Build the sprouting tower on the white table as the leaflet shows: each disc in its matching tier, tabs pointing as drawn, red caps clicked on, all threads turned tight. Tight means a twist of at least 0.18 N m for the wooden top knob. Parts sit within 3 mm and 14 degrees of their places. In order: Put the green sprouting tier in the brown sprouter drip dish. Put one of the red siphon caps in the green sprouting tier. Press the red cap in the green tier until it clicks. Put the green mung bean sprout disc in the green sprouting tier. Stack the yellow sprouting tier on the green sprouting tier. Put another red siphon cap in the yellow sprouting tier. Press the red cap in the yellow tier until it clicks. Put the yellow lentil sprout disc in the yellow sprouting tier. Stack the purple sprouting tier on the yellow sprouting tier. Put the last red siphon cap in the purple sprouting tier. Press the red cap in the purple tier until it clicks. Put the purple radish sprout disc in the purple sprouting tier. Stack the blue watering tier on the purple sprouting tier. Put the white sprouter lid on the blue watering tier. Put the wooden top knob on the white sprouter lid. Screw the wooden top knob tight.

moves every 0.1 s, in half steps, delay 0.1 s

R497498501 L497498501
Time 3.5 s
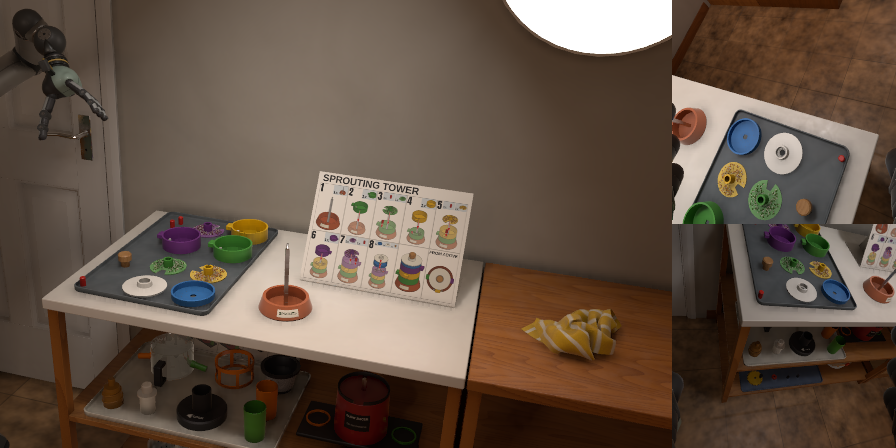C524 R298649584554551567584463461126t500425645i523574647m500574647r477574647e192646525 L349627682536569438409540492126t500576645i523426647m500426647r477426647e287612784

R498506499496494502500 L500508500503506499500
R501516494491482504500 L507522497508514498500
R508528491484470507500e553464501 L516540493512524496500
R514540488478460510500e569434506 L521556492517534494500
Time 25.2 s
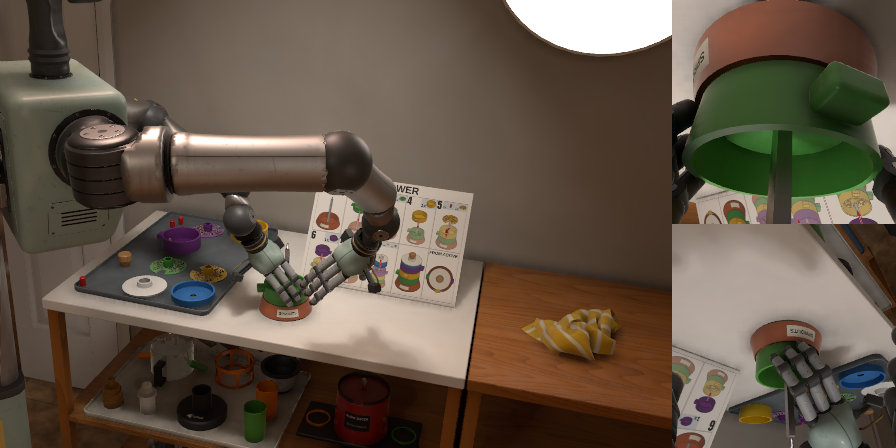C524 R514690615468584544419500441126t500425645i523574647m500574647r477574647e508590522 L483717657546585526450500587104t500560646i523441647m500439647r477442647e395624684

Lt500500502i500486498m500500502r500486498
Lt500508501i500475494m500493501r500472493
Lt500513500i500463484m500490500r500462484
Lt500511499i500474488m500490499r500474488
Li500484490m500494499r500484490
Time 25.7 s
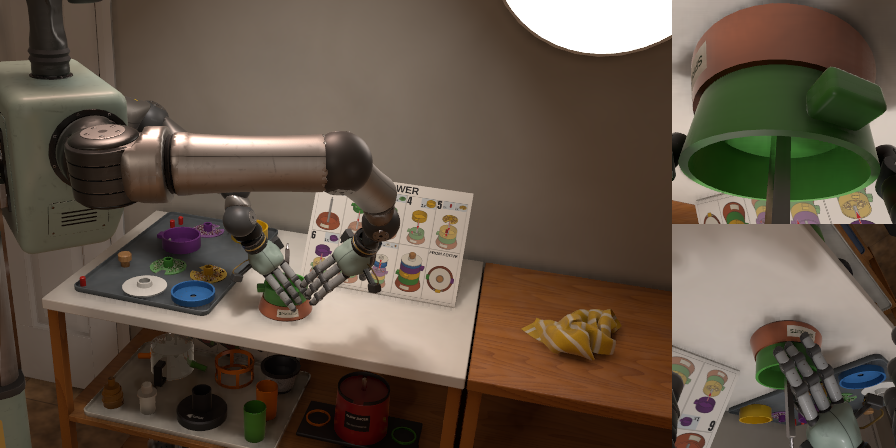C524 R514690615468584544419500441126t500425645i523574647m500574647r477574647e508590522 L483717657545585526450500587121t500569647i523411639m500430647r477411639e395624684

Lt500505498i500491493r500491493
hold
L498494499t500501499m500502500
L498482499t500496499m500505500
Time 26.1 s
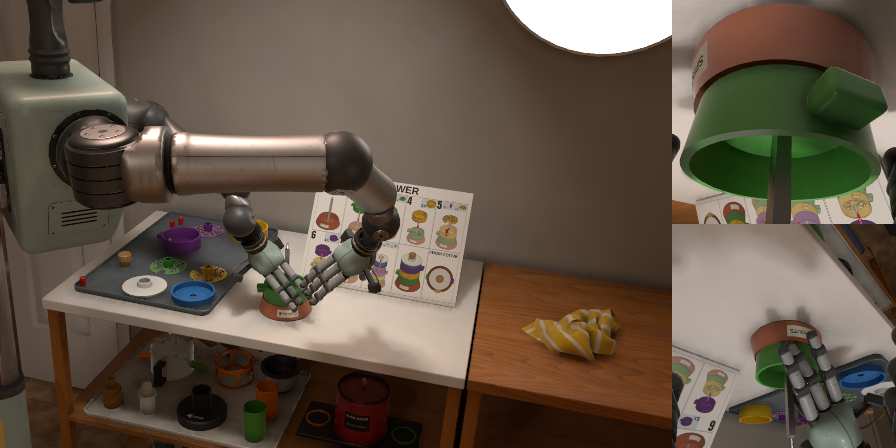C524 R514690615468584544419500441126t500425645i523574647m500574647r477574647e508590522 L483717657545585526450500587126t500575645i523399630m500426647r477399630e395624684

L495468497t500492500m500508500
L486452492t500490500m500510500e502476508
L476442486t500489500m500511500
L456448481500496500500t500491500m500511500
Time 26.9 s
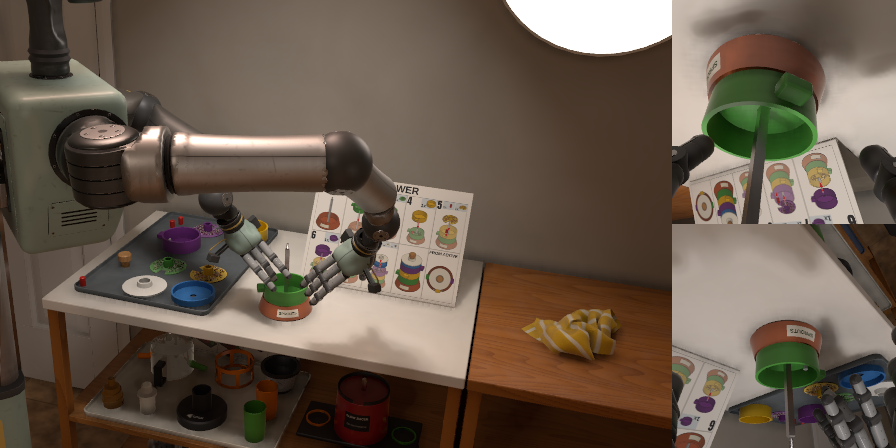C524 R514690615468584544419500441126t500425645i523574647m500574647r477574647e508590522 L466703653542586529442501582090t500558646i523398630m500449647r477398629e390620688

L416504524495464509500t500493499m500511500e504464512
L416506527493462508500t500492499m500511500e509446512
L416506527493462508500t500492500m500512500e507444511
L417504530494462506500t500491500m500512500e502442513
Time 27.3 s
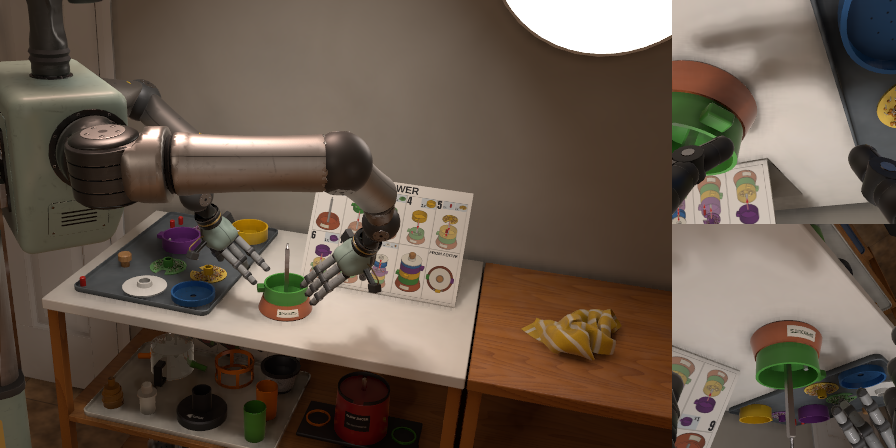C524 R514690615468584544419500441126t500425645i523574647m500574647r477574647e508590522 L448704659530589534423501564070t500550645i523398629m500462647r477398629e389613690

L414504530494462506500t500491500m500512500e496444511
L414506530492464505500t500491500m500512500e479456511
L414506528492464505500t500490500m500505500e461480514
L415506526492464505500t500489500m500505500e445496518
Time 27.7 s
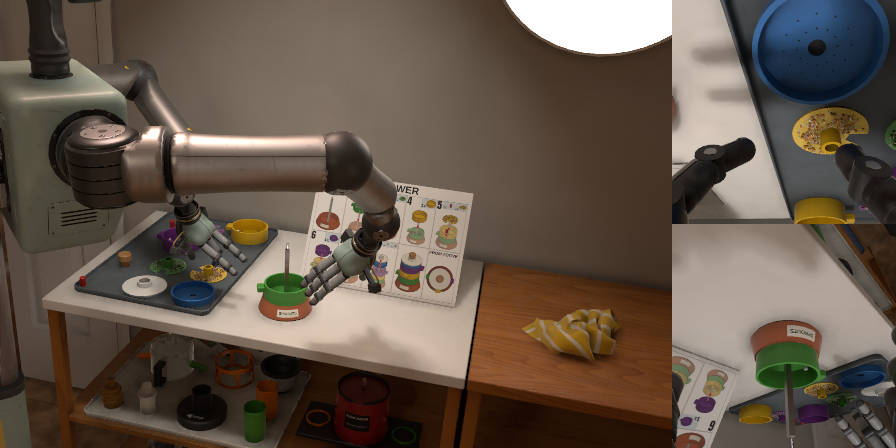C524 R514690615468584544419500441126t500425645i523574647m500574647r477574647e508590522 L430706665517592536409501541047t500541645i523398629m500476647r477398629e386602693

L414504523491464504500t500488500m500503500e435496515
L413504520492466502500t500488500e429496513
L413504518492466502500t500494500e421500511
L415504514492468502500t500495498i500501501m500510497r500501501
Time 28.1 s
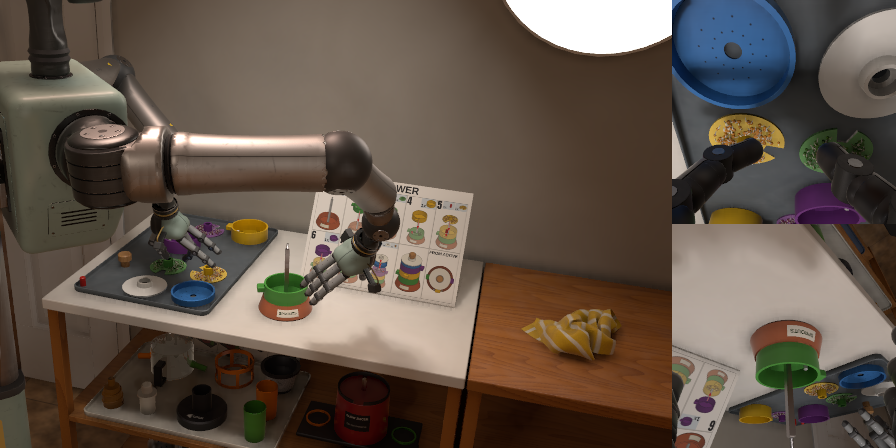C524 R514690615468584544419500441126t500425645i523574647m500574647r477574647e508590522 L411707670506594533401501516031t500528645i523398629m500479647r477398629e372601697

L414504511493470500500t500499500i500499500m500501500r500499500
L412504508493470500500t500496500m500499500
L411504505493470500500t500495499i500501501m500504499r500501501
L410504502493470500500t500489497i500504503m500515494r500504504
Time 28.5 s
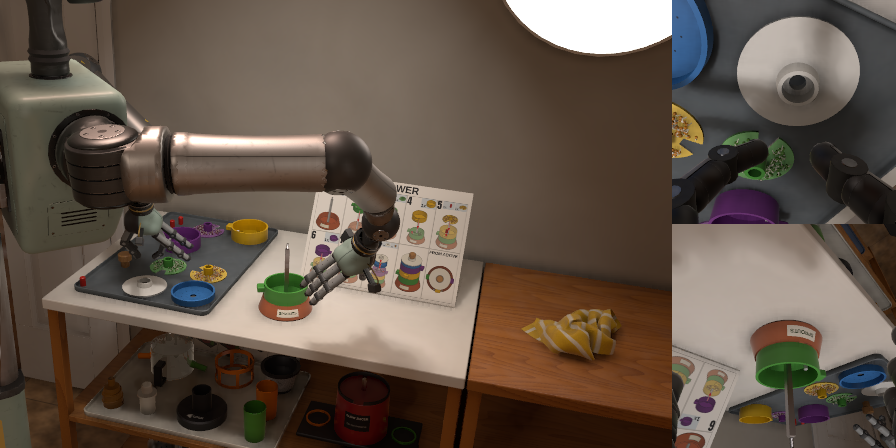C524 R514690615468584544419500441126t500425645i523574647m500574647r477574647e508590522 L392708673498596528400500492026t500525645i523398629m500482646r477398629e351601697

L412504499494472499500t500499500i500499499m500498500r500499499
L412504496494474499500t500500501m500493502
L412504492494474499500i500497497
L411504489496476500500i500496497
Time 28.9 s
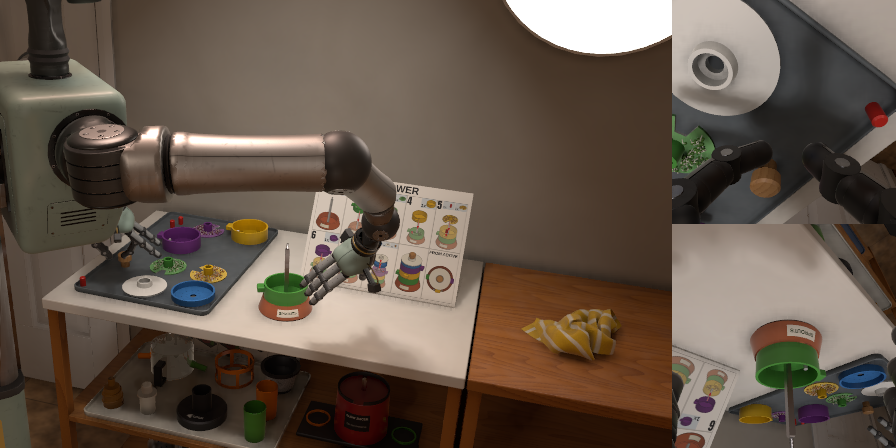C524 R514690615468584544419500441126t500425645i523574647m500574647r477574647e508590522 L373709673494597522404500472020t500521644i523400631m500483646r477398630e328600692

L415506486496478500500
L430514488497482498500
L448524490497486498500i500499499
L469528493e488492493
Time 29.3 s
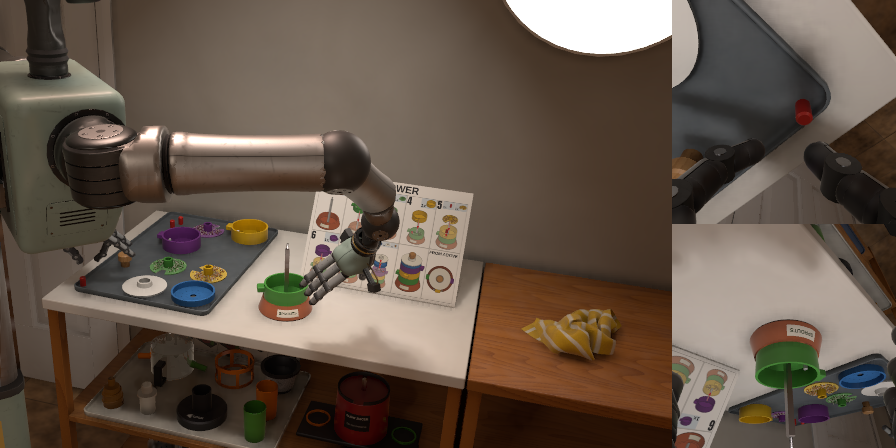C524 R514690615468584544419500441126t500425645i523574647m500574647r477574647e508590522 L357712670492598518409500458024t500522645i523397629m500480646r477397629e307597682

L488524497e509496508
L497512498
hold
L498500496
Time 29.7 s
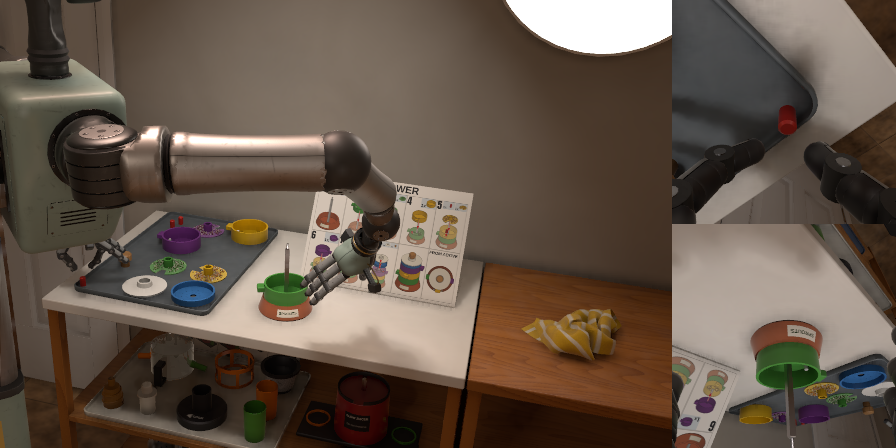C524 R514690615468584544419500441126t500425645i523574647m500574647r477574647e508590523 L354716670491598517410500456024t500522645i523398629m500480646r477397629e306596681

hold
L499502497
L496516502
L492534505
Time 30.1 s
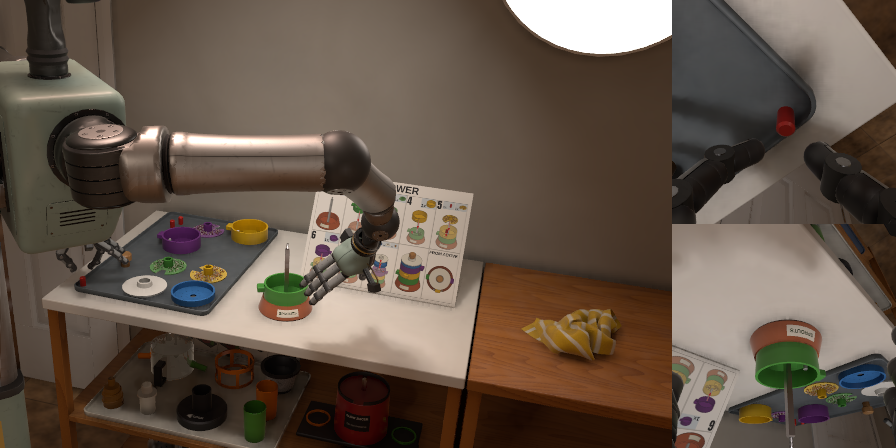C524 R514690615468584544419500441126t500425645i523574647m500574647r477574647e508590522 L354717670492598517410500456024t500522645i523398629m500480646r477397629e306596681

L495536501
L496530500
L498516499
hold
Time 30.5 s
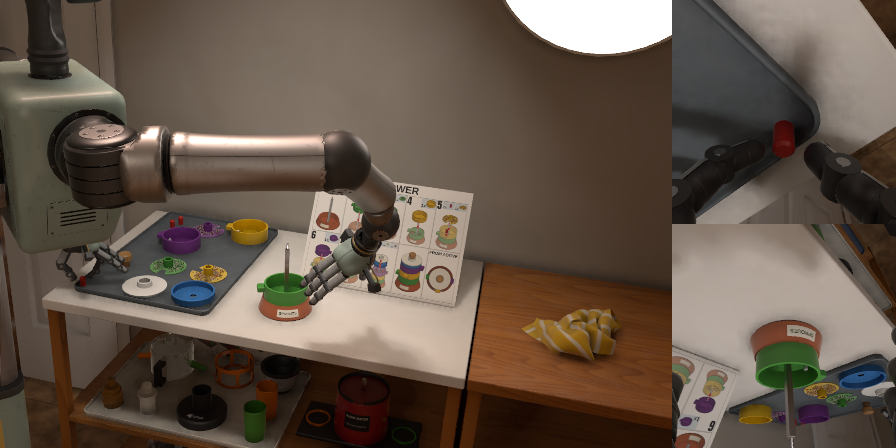C524 R514690615468584544419500441126t500425645i523574647m500574647r477574647e508590522 L353724671491598517410500456024t500522645i523398629m500480646r477397629e310598684

hold
hold
hold
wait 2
L500498496
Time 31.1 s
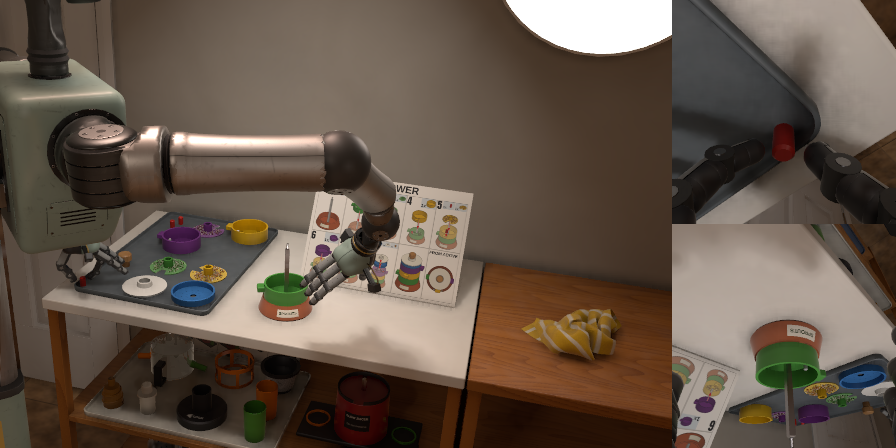C524 R514690615468584544419500441126t500425645i523574647m500574647r477574647e508590522 L353725671492598517410500456024t500522645i523398629m500480646r477397629e311598684

hold
L499500497
hold
L498498499500498500500
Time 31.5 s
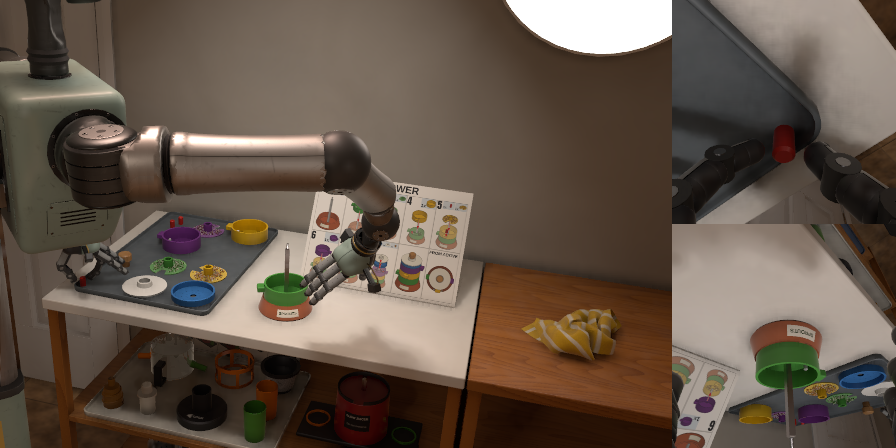C524 R514690615468584544419500441126t500425645i523574647m500574647r477574647e508590522 L353725671492598517410500456024t500522645i523398629m500480646r477397629e311598684

hold
L500498500
hold
hold
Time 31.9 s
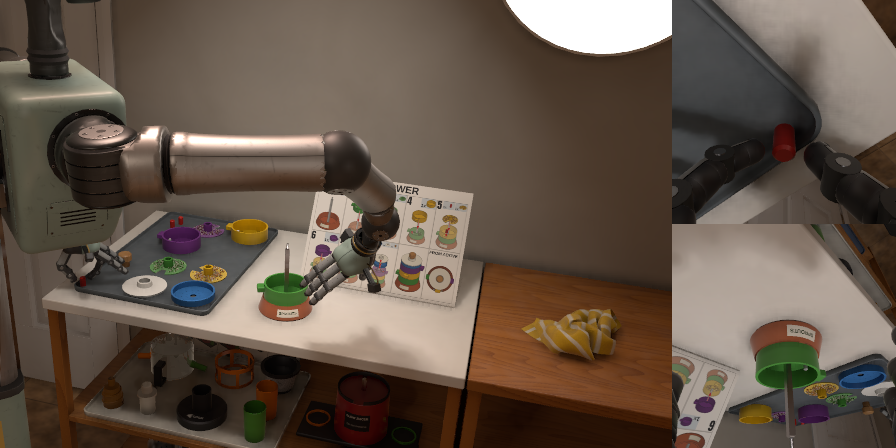C524 R514690615468584544419500441126t500425645i523574647m500574647r477574647e508590522 L353725671491598517411500455024t500522645i523398629m500480646r477397629e311598684

hold
Lt500497500m500503500
Lt500495500m500504500
Lm500504500
Lt500495500m500504500
Lt500499500m500502500
Lt500497499i500501501m500504499r500502502
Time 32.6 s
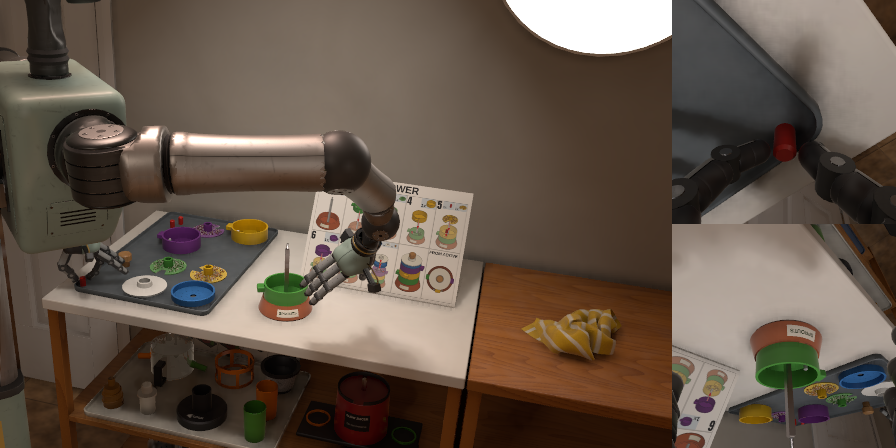C524 R514690615468584544419500441126t500425645i523574647m500574647r477574647e508590522 L353725671491598517410500455016t500518645i523398629m500484646r477397629e311598684

Lt500494498i500506505m500508497r500505505
Lr500506505
Lt500495498i500506505m500504498r500507505
Li500506505r500506505
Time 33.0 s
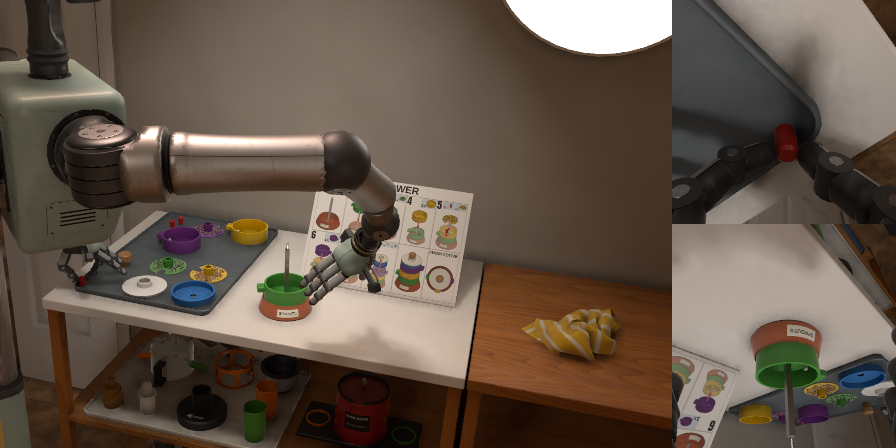C524 R514690615468584544419500441126t500425645i523574647m500574647r477574647e508590522 L353725671491598517410500455011t500518645i523402633m500488645r477401633e311598684

L501494498i500506505r500507505
L501488498i500507505m500504499r500507504
L501478498t500495498i500504503r500506504
L499468497t500497499m500504499r500506503
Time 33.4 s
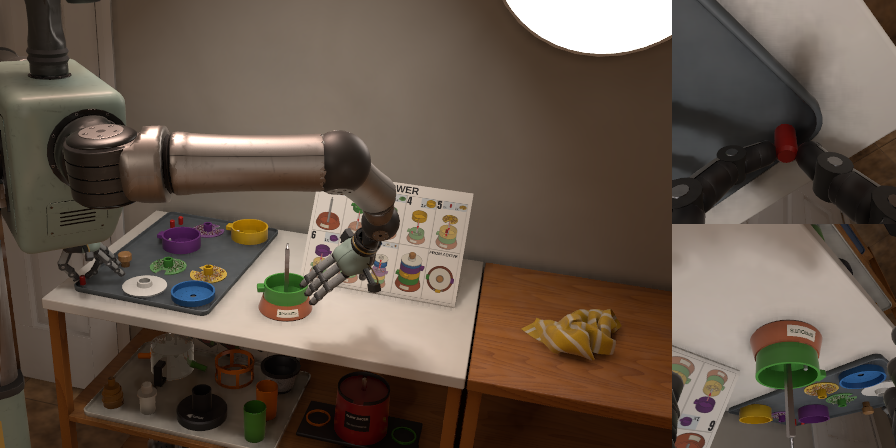C524 R514690615468584544419500441126t500425645i523574647m500574647r477574647e508590522 L353724671491598517410500455011t500517644i523408638m500488645r477409639e310598684

L515458495500508500500t500498500i500499499m500502500
L540448491500522500500i500497497m500502499r500501500
L571454487502536501500i500496497m500503499r500497498
L598470484502546501500i500494496m500504499r500496498
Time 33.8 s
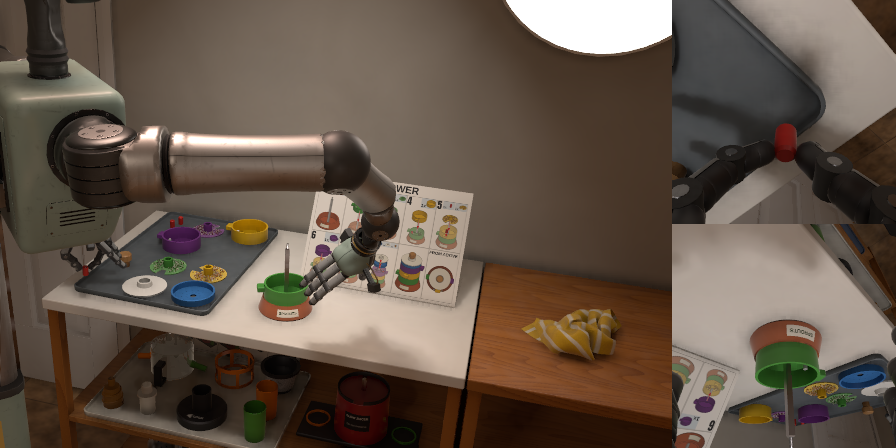C524 R514690615468584544419500441126t500425645i523574647m500574647r477574647e508590522 L357715671493598517407500462011t500516645i523411640m500487646r477415641e308596682

L614484482500552500500t500497499m500505498
L615486480500554500500t500498499m500504499
L613486479502554501500t500497499
L613486479502554501500i500499499r500499499
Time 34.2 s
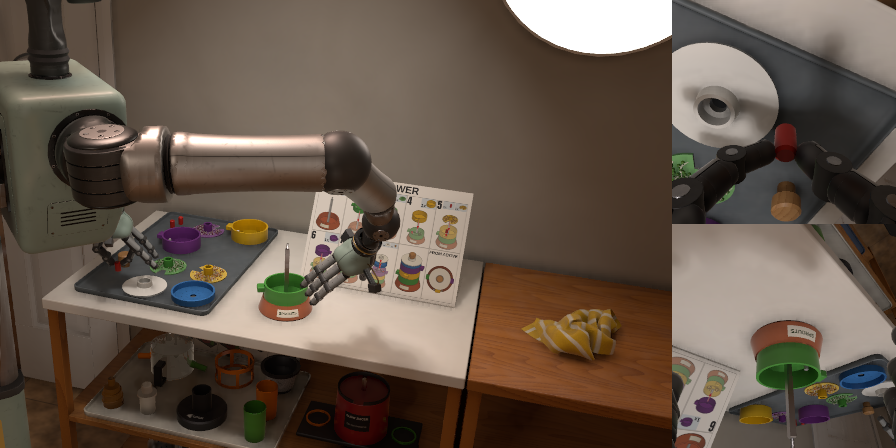C524 R514690615468584544419500441126t500425645i523574647m500574647r477574647e508590523 L380711667500598519400500499011t500516645i523406636m500487646r477411639e328602692

L615486480500556500500
L615486480500556500500
L612486481500554500500i500501501m500505498
L616484481500554500500t500497499i500503502m500506498
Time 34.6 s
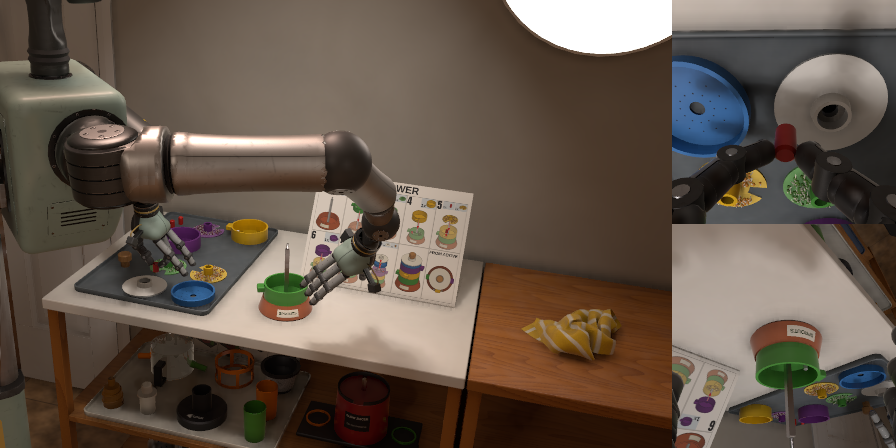C524 R514690615468584544419500441126t500425645i523574647m500574647r477574647e508590522 L405708663507598518408500539011t500516645i523405636m500487646r477410639e351606697

L611486482500554500500t500496499m500507498r500502502
L614486482500554500500t500495499m500508497r500504503
L614486482500554500500i500504503r500507504
L612484481500554500500t500494498i500506504m500508496r500505503e578490486
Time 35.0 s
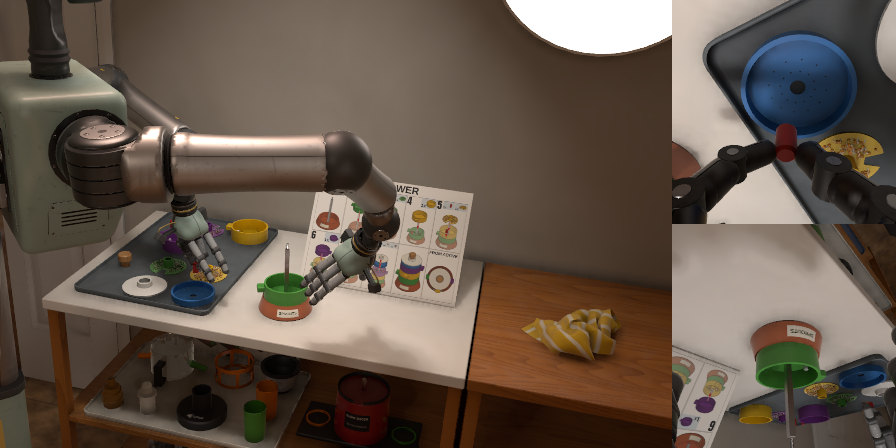C524 R514690615468584544419500441126t500425645i523574647m500574647r477574647e508590522 L431705660513598513431500573010t500516645i523408638m500488646r477411640e371607696

L611484482501554498500t500495498m500507497r500504502e577490481
L614486482501554498500t500496498i500501501r500503501e580490476
L607492485500546500500t500497499i500500499m500505498r500502501
L596500492498536499500t500496499i500499499m500507498
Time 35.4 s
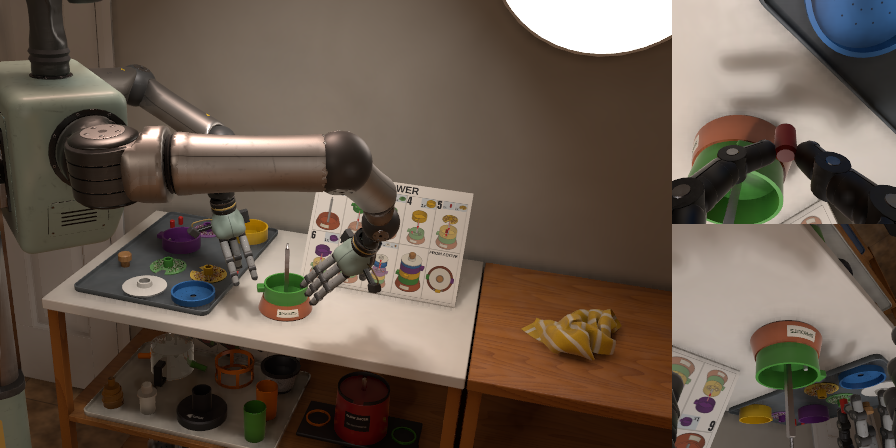C524 R514690615468584544419500441126t500425645i523574647m500574647r477574647e508590522 L456702656518598507466499594010t500516645i523413641m500488646r477417643e388605692

L576508497499522497500t500496499i500498499m500505498r500499499
L553512501501510498500i500502501m500507498
L528510503t500495498i500503501m500508497
L509504501t500497499i500500499m500505498r500499500
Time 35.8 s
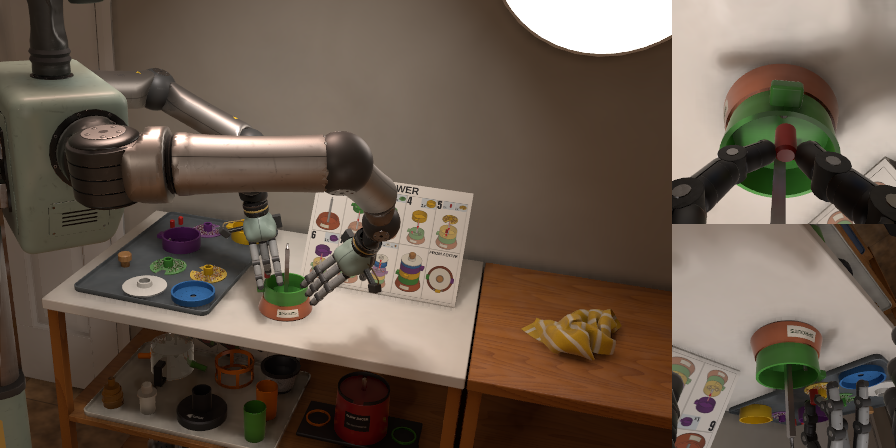C524 R515690615468584544419500441126t500425645i523574647m500574647r477574647e508590522 L473704655519598503484500599010t500516645i523411640m500488646r477418643e399606687

L501500498t500498499i500499499m500504498r500496498
Li500497498r500495498
Li500498499r500495497
L498498499500502500500i500498499m500504499r500496498
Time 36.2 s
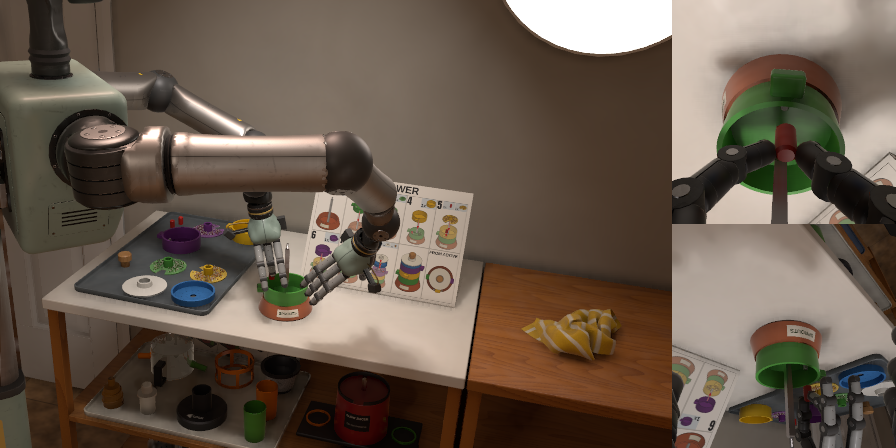C524 R514690615468584544419500441126t500425645i523574647m500574647r477574647e508590522 L475705655519598503484500599011t500516645i523413640m500488646r477414641e401606686

L497500498
L497510498
L497522498503502499500i500499499r500499499
L497524498
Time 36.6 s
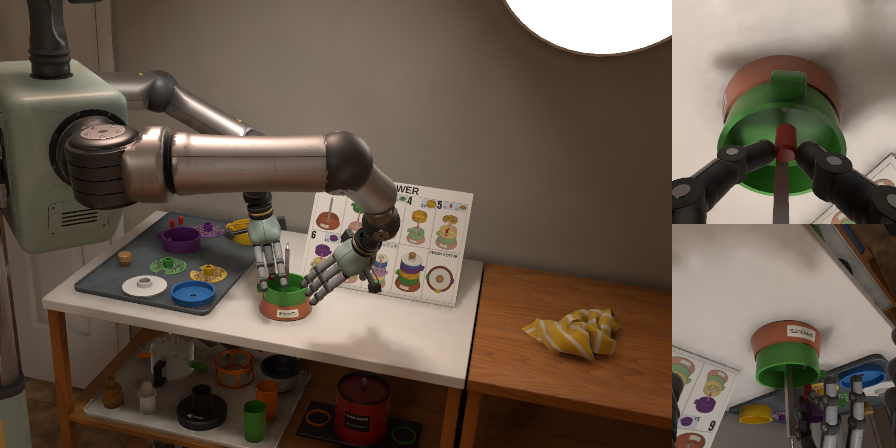C524 R514690615468584544419500441126t500425645i523574647m500574647r477574647e508590522 L475706655519598503485500599011t500516645i523411639m500487646r477410639e401607686

L498520499
L498518499
L497516498
L498508499
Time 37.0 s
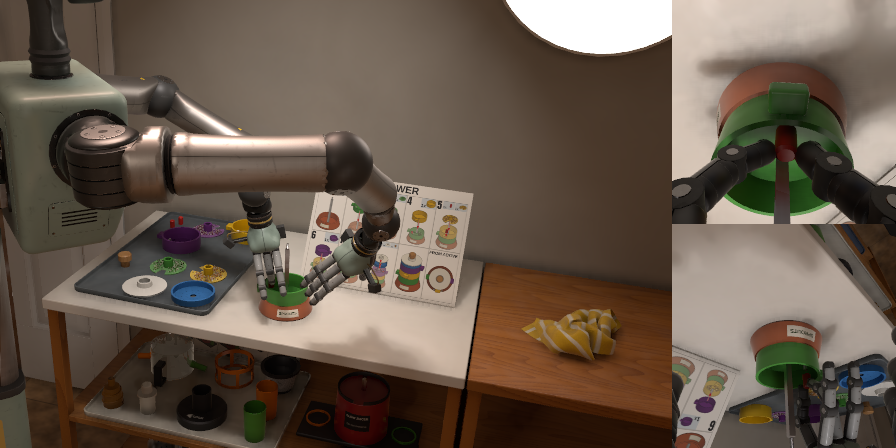C524 R514690615468584544419500441126t500425645i523574647m500574647r477574647e508590522 L475711655519598504486499599011t500516645i523410638m500488646r477410638e401609685

L498502499
hold
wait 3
L497498501
hold
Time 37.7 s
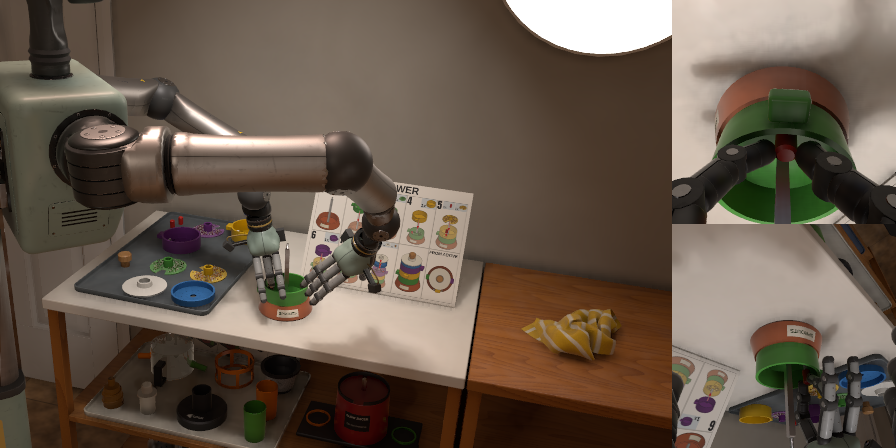C524 R514690615468584544419500441126t500425645i523574647m500574647r477574647e508590522 L474712655519598504486499599011t500516645i523410638m500488646r477410638e401610685

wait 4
L501500498
hold
L498502499
L497504498
